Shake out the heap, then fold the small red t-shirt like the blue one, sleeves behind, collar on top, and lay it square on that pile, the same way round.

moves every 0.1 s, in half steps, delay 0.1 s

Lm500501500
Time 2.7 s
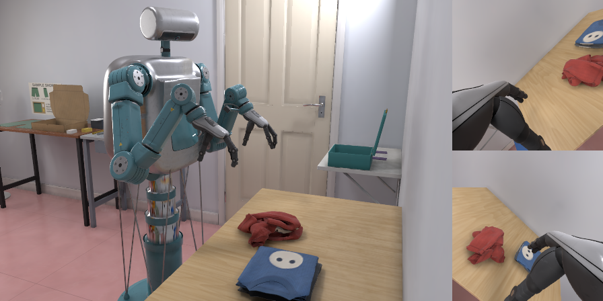C513 R493581539500600500592500460096t515488623i521606624m504606625e425587538 L531588626500600500408500540096t515512623i521394624m504394625e485595675

L498502489t500499500i500501500
L491504471499502497500e499500497
L486508455496504494500t500495501i500504501m500503500e499500497
L484512448496504492500t500497501i500502501m500504500e501500498
L484518442496504492500i500502501m500503500e499500496
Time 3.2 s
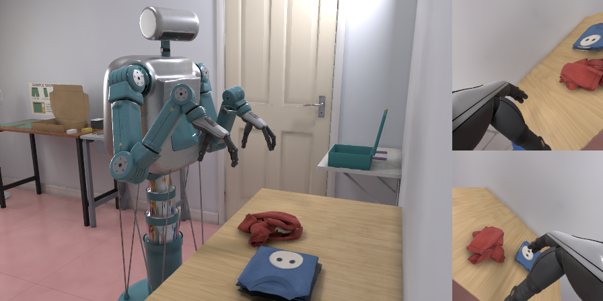C513 R493581539500600500592500460096t515488623i521606624m504606625e425587538 L529590618503600499409504542096t515508624i521397625m504397625e485595674

L484520437494504492500t500499500i500502500m500501500e500498494
L484524435494506492500t500497500i500502500e501498496
L485526433495506490500t500492502i500504501m500502500e513496498
L485532433493506489500t500497500i500502500m500503500e515496499
L487536434492506491500t500494501i500504501m500502500e502498494
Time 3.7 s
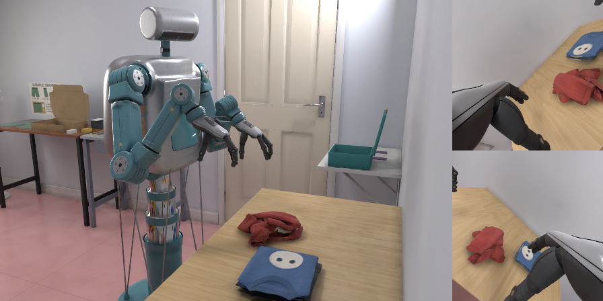C513 R493581539500600500592500460096t515488623i521606624m504606625e426587538 L525596601512599494412513546088t516503625i521401626m504399625e487594673

L489540435492506491500t500488501i500507501m500504500e492498491
L488542437493506489500t500499499i500503499m500505500e507494492
L490544442493506489500t500501499i500501499m500505500e516494495
L495546446495506490500t500503499i500500499m500505500
L497546448494506492500t500498500i500501500m500502500e510494491
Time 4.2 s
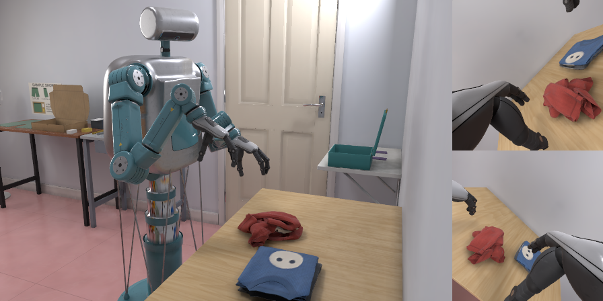C513 R493581539500600500592500460096t515488623i521606624m504606625e425587538 L523608584520597489416523549079t515499625i521406626m504406625e488593670

L497546453494506492500t500488501i500507501m500504500e518492491
L500546458494504492500t500499500i500502500e524488491
L502550463494502494500t500496500i500503500e528486486
L503550467496500494500t500491499i500506500m500505500e529484484
L503550472496500494500t500501500i500499500m500501500e525484483
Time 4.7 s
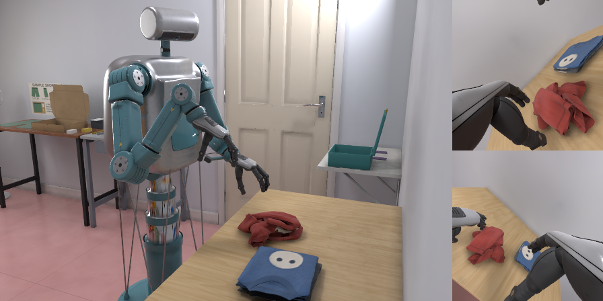C513 R493581539500600500592500460096t515488623i521606624m504606625e425587538 L523620573527595484419531550066t516492625i521411626m504410625e494590667

L504546476t500497500i500503500m500503500e518484483
L505542480497500497500t500507499i500498499m500499500e517486482
L505528487t500505499e513490487
L502512494e506496494
hold
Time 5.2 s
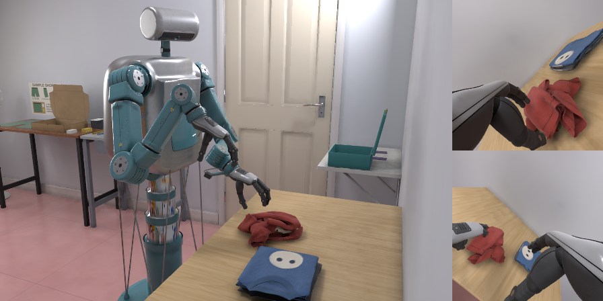C513 R493581539500600500592500460096t515488623i521606624m504606625e426587538 L525629569529594482420534549069t515495624i521411625m504411625e498587663

hold
L500500500
L500502500
L502508501
L502516501t500499500e509494499
L504522501e511492498
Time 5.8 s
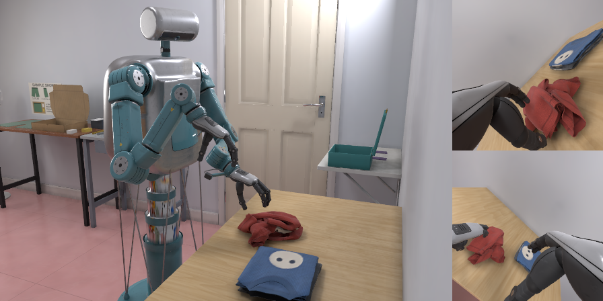C513 R493581539500600500592500460096t515488623i521606624m504606625e426587538 L524631569529594482420534549070t515496624i521411625m504411625e498587663

L506524502i500501500m500501500e511492498
L504528501e508494496
L504528501t500499500e506496496
L504528499m500501500e504496495
L504526499i500501500e504494495
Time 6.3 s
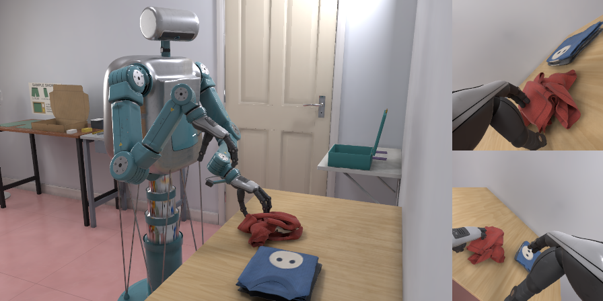C513 R493581539500600500592500460096t515488623i521606624m504606625e426587538 L526638569529594482420534549068t515495624i521412625m504412625e500585662

L504522501e506494496
L502516501e506494496
L502510501
hold
hold
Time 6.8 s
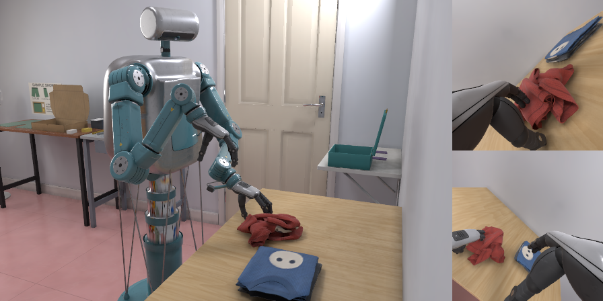C513 R493581539500600500592500460096t515488623i521606624m504606625e426587538 L526641569529594482420534549067t515494624i521412625m504412625e501584661

Lt500496500i500503500m500503500
Lt500494500i500504500m500502500
L500502500t500486500i500509500m500504500
Lt501479498i500515499m500507499
Lt500502500i500499500m500501500
Lt500506500i500498500m500502500
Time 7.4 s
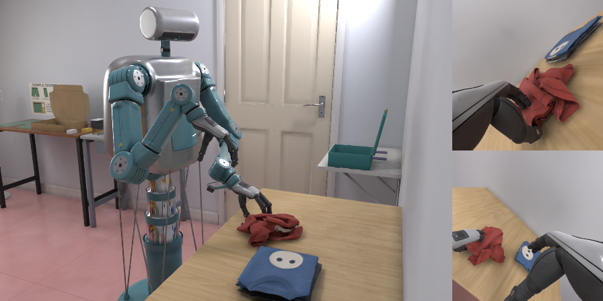C513 R493581539500600500592500460096t515488623i521606624m504606625e426587538 L526641569529594482420534549042t516478623i521424625m504419625e501584661

L500502500t499509501i500495501
Lt499500500i500502500m500503500
L500502500t500495500i500503500m500501500
Lt501486498i500509499m500504499
L500502500t500498500i500501500m500501500
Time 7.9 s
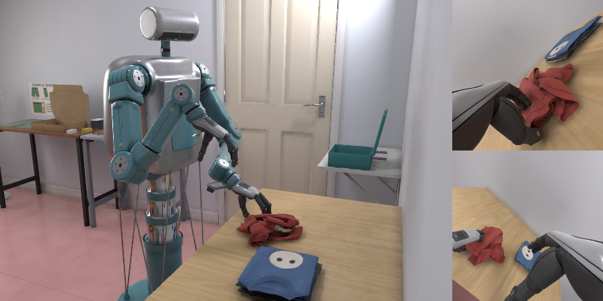C513 R493581539500600500592500460096t515488623i521606624m504606625e426587538 L526642569529594482420534549046t515481624i521422625m504420625e501584660

Lt500492499i500506500m500504500
Lt500490499i500508499m500506500
Lt501488498i500509499
L500502500t501491498i500508499m500506499
Lm500505500
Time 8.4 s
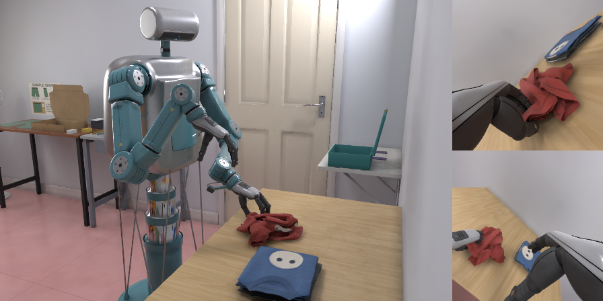C513 R493581539500600500592500460096t515488623i521606624m504606625e426587538 L526642569529594482420534549024t516468622i521432624m504427624e500584660

L500502500t500500501i500502500m500503500
L500502500t499499501i500502500m500503500
L500504500t500494499i500506499m500504499
Lt500494499i500505500
Lt500498500i500502500m500502500
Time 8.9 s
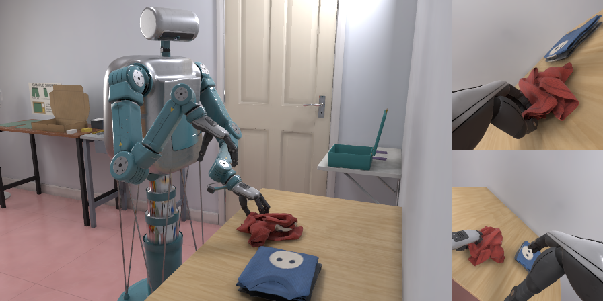C513 R493581539500600500592500460096t515488623i521606624m504606625e426587538 L526643569529594482420534549014t516464622i521438624m505433624e500584660

Lt499503501
Lt500501501i500501500m500502501
L501502498t500501500
Lt501492498i500506499m500504500
L500502500t501483494i500511496m500507498
hold
L500504500t502482493i499513496m500507498
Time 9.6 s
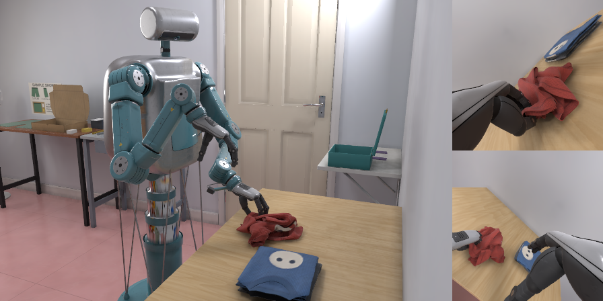C513 R493581539500600500592500460096t515488623i521606624m504606625e426587538 L527643569529594482420534549004t516459621i521441623m505439624e500584660

Lt502482492i499514495m500506498
Li499515495
L499502502t502481491i499516494m500506498
hold
L500502500t502480491i499517494m500506498
Lt502479491m500506498
Li500517493m500507498
L502502501t502478490i499518492
Li499519492m501508497
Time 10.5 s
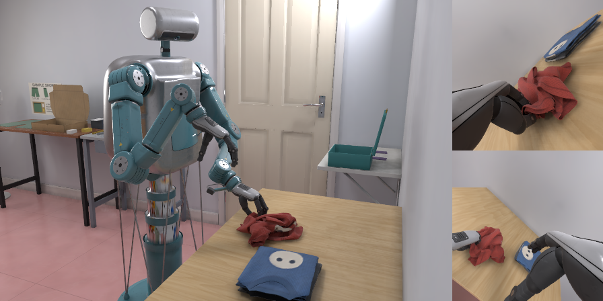C513 R493581539500600500592500460096t515488623i521606624m504606625e426587538 L526643569529594482420534549002t516458622i521441625m504442624e500584660

Lt502477489
hold
hold
hold
L502488501498500499500
L506472502
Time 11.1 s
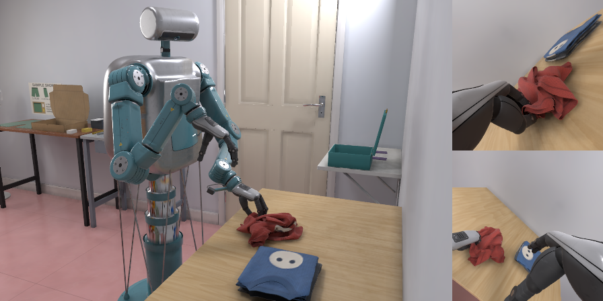C513 R493581539500600500592500460096t515488623i521606624m504606625e426587538 L527643569529594482420534549001t516458622i521441625m505443624e500585660

L508460501499502497500
L508456501497502497500
L509452503497502497500e523490512
L509448503497502497500e526488511
L511446504498502495500e525488513
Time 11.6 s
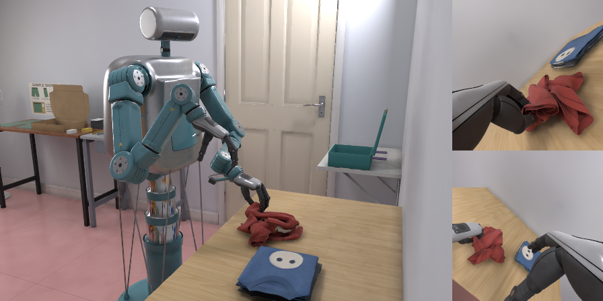C513 R493581539500600500592500460096t515488623i521606624m504606625e425587538 L529631570531593479422538549001t516458622i521441625m505443624e506583664

L511444504
L513440505498502495500
L515438505498502495500
L516436508498502495500
L516434508496502494500e530482512
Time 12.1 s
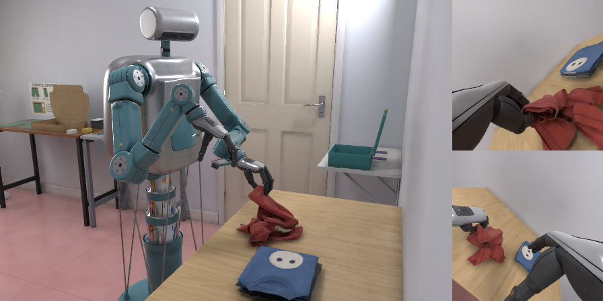C513 R493581539500600500592500460096t515488623i521606624m504606625e425587538 L533615571535591477424542550001t517458622i521441625m505443624e511580667

L520434511494502492500e531478515
L520434511494504492500
L523430512494504492500
L523430514494504492500
L526430515492502491500
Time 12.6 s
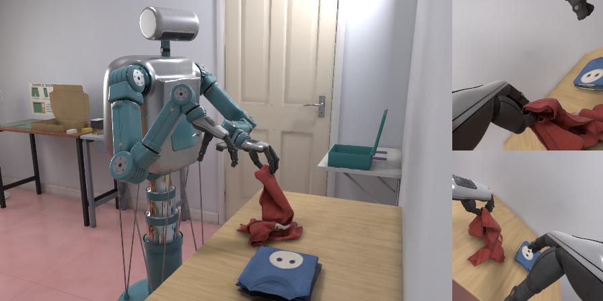C513 R493581539500600500592500460096t515488623i521606624m504606625e425587538 L538597574540587471429550550001t517458622i521441625m505443624e518575672

L526430517492502491500e529474521
L528426518492502491500i499520492
L527428520493504489500
L527430520493504489500
L526428517492504491500t502477489m500508496e527470520
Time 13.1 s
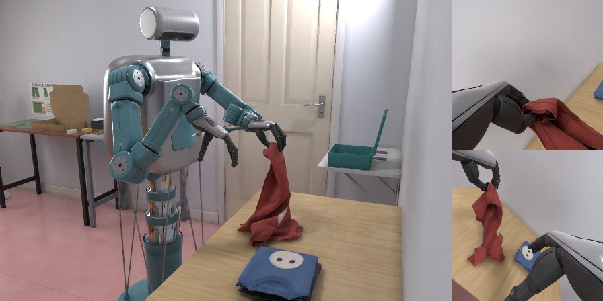C513 R493581539500600500592500460096t515488623i521606624m504606625e425587539 L545578579547581464435559548001t517458622i522442626m505443624e525568678

L524428517494502492500e526468517
L524428517494502492500e524468517
L521426513492504491500e519470517
L519428513493504489500e518470515
L517428512492504491500e516470514
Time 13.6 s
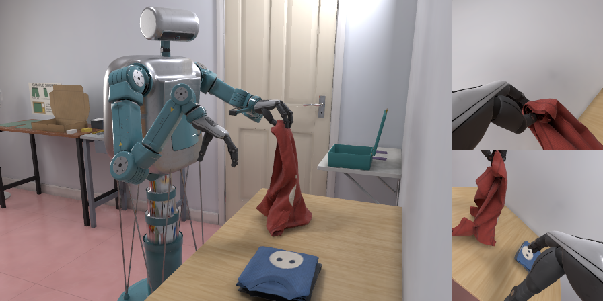C513 R493581539500600500592500460096t515488623i521606624m504606625e425587538 L551559583552575458442567546001t517458622i522441626m505443624e531560683

L517430512492504491500e516472514
L515432512492504491500e515472512
L513434511492504491500e515472512
L512434508492504493500e513472511
L512436508494504494500
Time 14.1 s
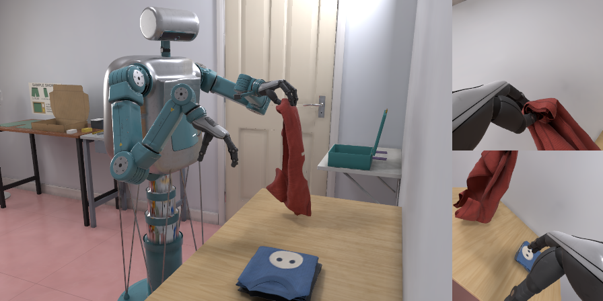C513 R493581539500600500592500460096t515488623i521606624m504606625e426587538 L555541585555568451449574544000t517458622i522441626m505443624e535553686

L512438508494502492500
L510442508494502492500
L508446507494504494500
L508448507494504494500
L506452506494504494500e508474507
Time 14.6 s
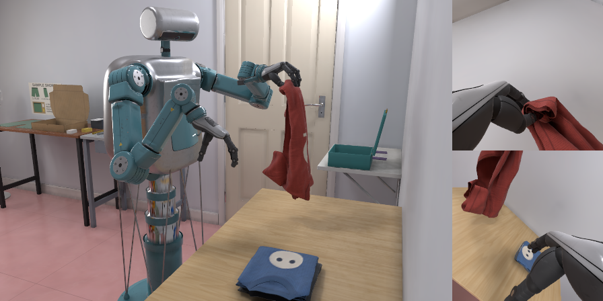C513 R493581539500600500592500460096t515488623i521606624m504606625e425587538 L558526587558562446455579541000t517457622i522441626m505443624e537547687

L507454504494502494500
L505460504495502496500
L505466504497502497500
L503478503
hold
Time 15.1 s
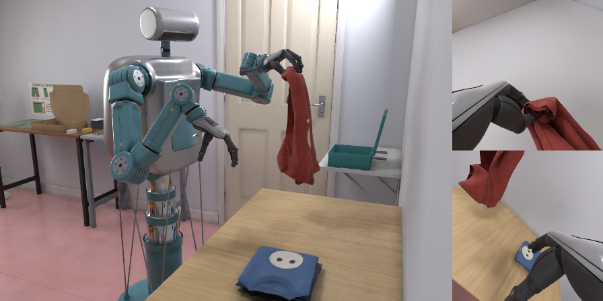C513 R493581539500600500592500460096t515488623i521606624m504606625e426587538 L559516588559558443458582540000t517457622i522441626m505443624e539542688

hold
hold
hold
hold
hold
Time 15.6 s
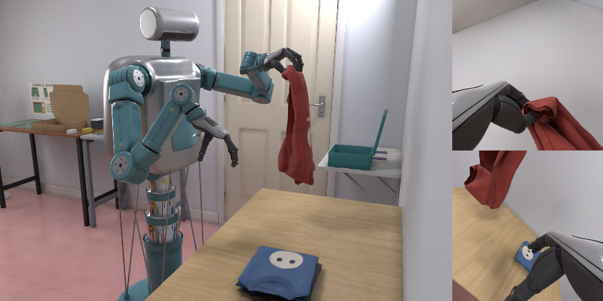C513 R493581539500600500592500460096t515488623i521606624m504606625e426587538 L559516588559557443458582539000t517457622i522441626m505443624e539542688

hold
hold
hold
hold
hold
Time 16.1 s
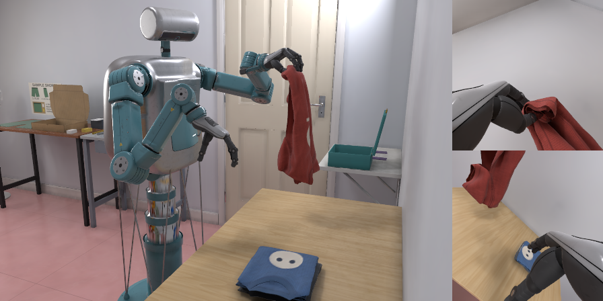C513 R493581539500600500592500460096t515488623i521606624m504606625e426587538 L559516588559557443458582539000t517457622i522441626m505443624e539542688

hold
hold
hold
hold
hold
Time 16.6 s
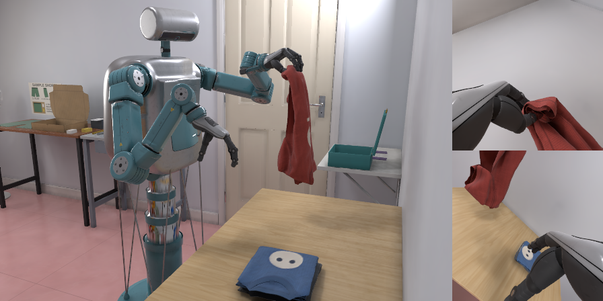C513 R493581539500600500592500460096t515488623i521606624m504606625e426587538 L559516588559557443458582539000t517457622i522441626m505443624e539542688

hold
hold
hold
hold
hold
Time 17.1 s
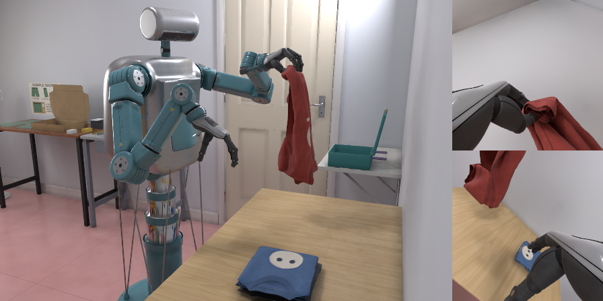C513 R493581539500600500592500460096t515488623i521606624m504606625e426587538 L559516588559557443458582539000t517457622i522441626m505443624e539542688

hold
hold
hold
hold
hold
hold
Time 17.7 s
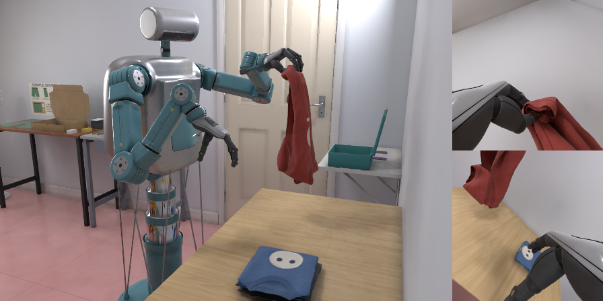C513 R493581539500600500592500460096t515488623i521606624m504606625e426587538 L559516588559557443458582539000t517457622i522441626m505443624e539542688

hold
hold
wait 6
L487504500502500501500
L474508502503502503500
L468510502506502506500
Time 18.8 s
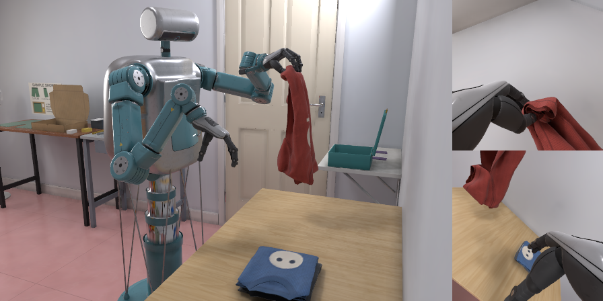C513 R493581539500600500592500460096t515488623i521606624m504606625e426587538 L557517588558559444458581541000t517457622i522441626m505443624e539542688

L465512503506500506500
L463516502506500506500
L463518502508502507500e501494492
L463520502508502507500
L461522502508502509500
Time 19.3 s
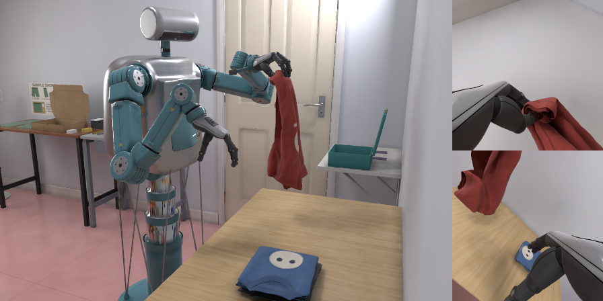C513 R493581539500600500592500460096t515488623i521606624m504606625e426587538 L547521589554565447453576546000t517457622i522441626m505443624e539541685

L461528502509502510500
L463528502509502510500
L466530501509502510500
L468532502511502510500
L470536502511502510500
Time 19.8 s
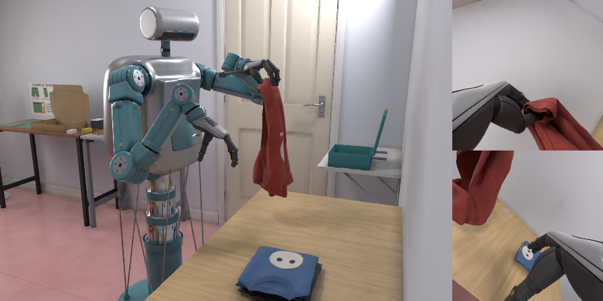C513 R493581539500600500592500460096t515488623i521606624m504606625e425587538 L538529589547574452448567553000t517458622i522441626m505443624e538543681

L470540502511502510500
L470548502511500510500i498520491e496510488
L472552501513500511500
L474554502513500513500
L478558501513500513500
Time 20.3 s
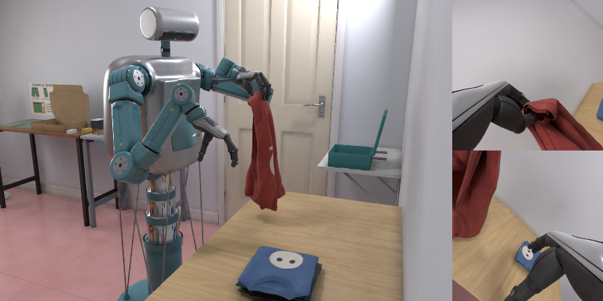C513 R493581539500600500592500460096t515488623i521606624m504606625e426587538 L530542590539583460442556560000t517458622i521441626m505444624e536547678

L485558501511500510500
L494554498509500510500t502476489
L508550494503498503500
L522548491499498497500e493522521
L537546485495496496500e495520528
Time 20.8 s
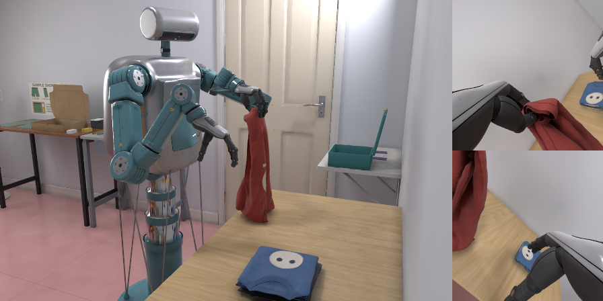C513 R493581539500600500592500460096t515488623i521606624m504606625e426587538 L530556589535587465439549562000t517458623i521441626m505444624e534554680

L546546482493496496500i498521491e493518525
L551544480494498494500
L554542478496498494500
L551540480494498494500t503476488
L546542482494498494500m500507497
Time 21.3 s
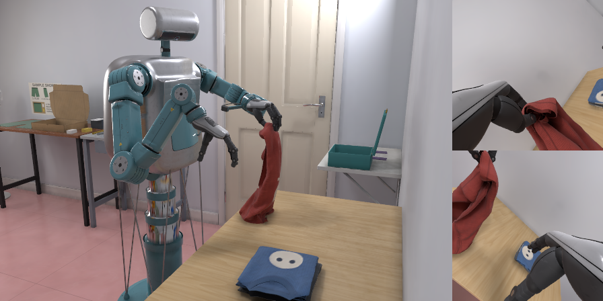C513 R493581539500600500592500460096t515488623i521606624m504606625e425587539 L543568584540583462440555558000t515458623i516442625m504444624e532558684

L544540483494498494500
L546538484494498494500
L546536484492498493500e493514502
L546536484492498493500e494512500
L546536484494498494500e491514495
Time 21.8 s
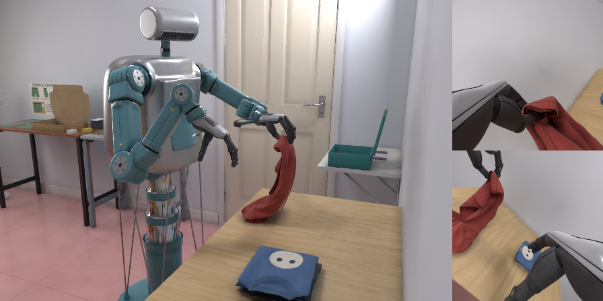C513 R493581539500600500592500460096t515488623i521606624m504606625e426587538 L555578580546578458442562553000t515458623i516442625m504444624e530563686

L544536483494498494500e490514492
L542534483494498494500
L541534485494498494500
L541532485494498494500
L539532486494496494500
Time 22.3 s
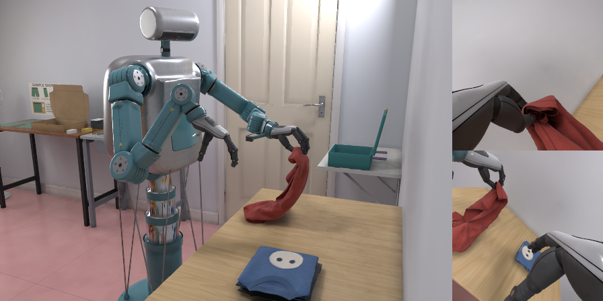C513 R493581539500600500592500460096t515488623i521606624m504606625e425587538 L567586575551574455445568549000t515458623i516441625m504444624e527567683

L536532487494496494500
L536530487496498494500
L536528487496498494500
L534526488496496494500e489506475
L531526490496496494500e489506475
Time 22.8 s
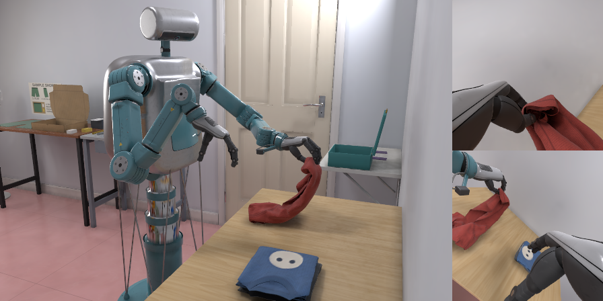C513 R493581539500600500592500460096t515488623i521606624m504606625e425587538 L576594572556569454447572545000t515457623i516441625m504444624e524570677

L529526491496498494500e489506475
L527526490495498496500
L527522490495498496500
L524518491497498497500
L521516495497498497500
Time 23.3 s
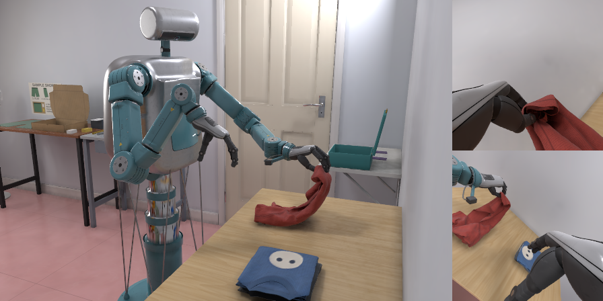C513 R493581539500600500592500460096t515488623i521606624m504606625e425587538 L584600569559565452449576541000t515457623i516441625m504444624e521571670

L512510496
hold
hold
hold
hold
B504500500
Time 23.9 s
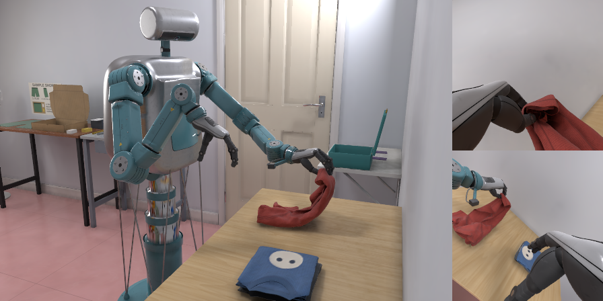C513 R493581539500600500592500460096t515488623i521606624m504606625e425587538 L585602569560564452450577540000t515457623i516441625m504444624e520571668

B515500500
B531500500
B544500500
B548500500
B543500500
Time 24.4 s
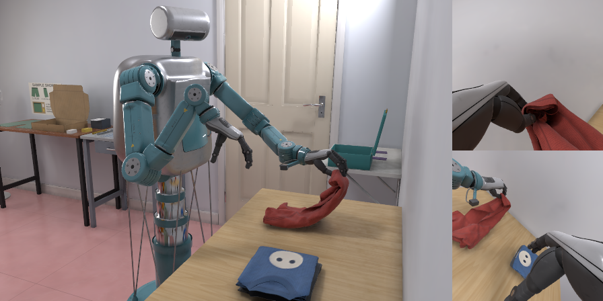C513 R509581532500600500592500460096t515488623i521606624m504606625e441587532 L601602562560564452450577540000t515457623i516441625m504444624e536571661

B531500500
B514500500
hold
hold
hold
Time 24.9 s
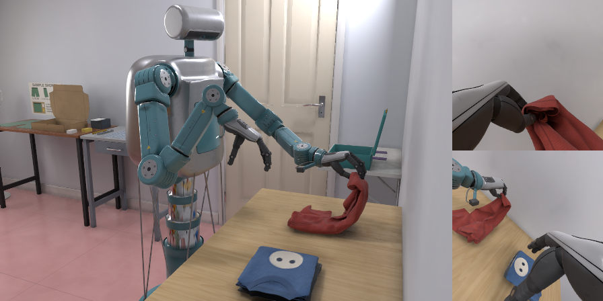C513 R516581529500600500592500460096t515488623i521606624m504606625e449587528 L608601559560564452450577540000t515457623i516441625m504444624e543571658

hold
hold
hold
hold
hold
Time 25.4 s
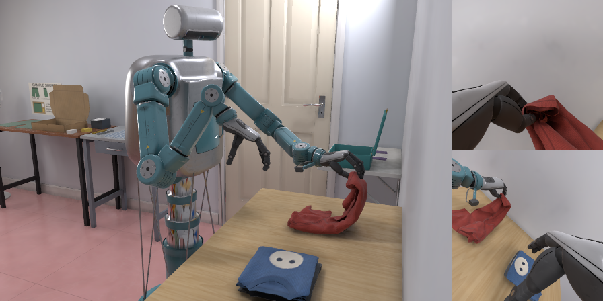C513 R516581529500600500592500460096t515488623i521606624m504606625e449587528 L608601559560564452450577540000t515457623i516441625m504444624e543571658

hold
hold
L502508501501500503500
L506516502504500506500
L508522501506500506500
L508526501508500509500
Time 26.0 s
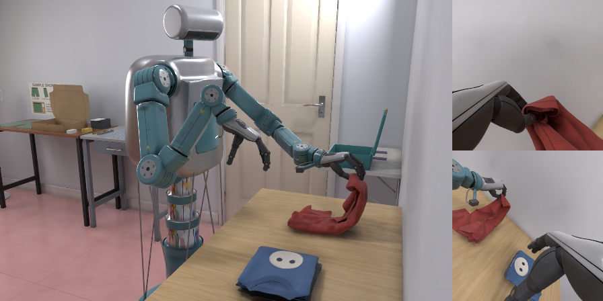C513 R516581529500600500592500460096t515488623i521606624m504606625e449587528 L609604559558567453448575541000t515457623i516441625m504444624e543571657

L508530501508500509500
L510532501509500511500
L510532501509500511500
L512532502509498511500
L510530501509498510500
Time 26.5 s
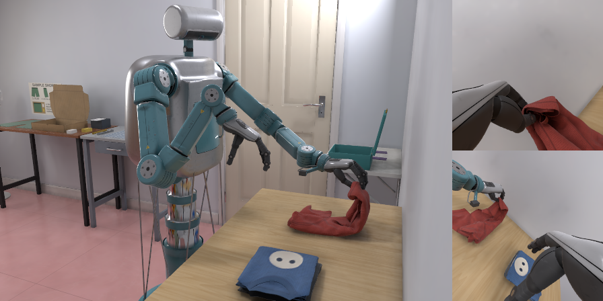C513 R516581529500600500592500460096t515488623i521606624m504606625e449587528 L611612559552575458442566547000t515458623i516441625m504444624e542570652

L509528499508500509500
L508524501506500508500
L506520500506500506500
L504512501t502483493i504516494m501505498
Lt501498499i504507498m500499500
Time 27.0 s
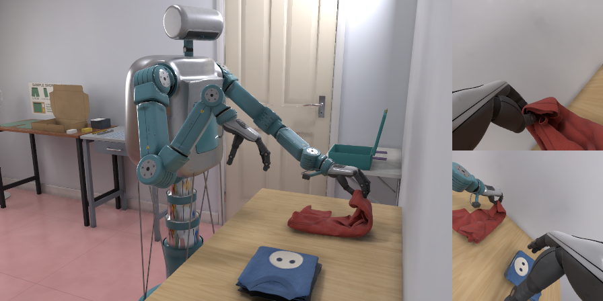C513 R516581529500600500592500460096t515488623i521606624m504606625e449587528 L613619560546581463437559550000t515458623i516442625m504444624e541568647

Lt500508501i503500499m500496501
Lt498509502i502498500m500495501
Lt498508501m500496501
Lt499506501i501496501
Lt500507500i500493500m500494500
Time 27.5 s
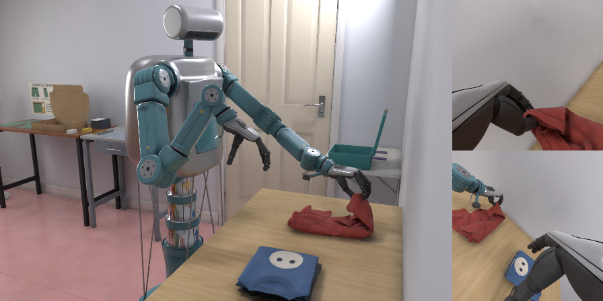C513 R516581529500600500592500460096t515488623i521606624m504606625e449587528 L613619560546581464437559550013t515467624i521440626m504439625e541568647

Lt500505500i500494500
hold
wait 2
Lt500502500i500498500m500498500
Lt500506500i500494500m500494500
hold
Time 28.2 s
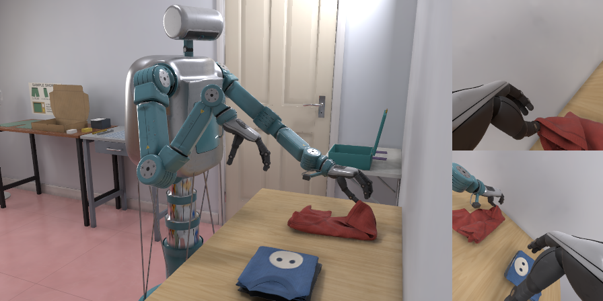C513 R516581529500600500592500460096t515488623i521606624m504606625e449587528 L613619560546581464437559550028t515474624i521432626m504432625e541568647

hold
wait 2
Lt500502500i500499500m500498500
Lt500504500i500496500m500496500
hold
hold
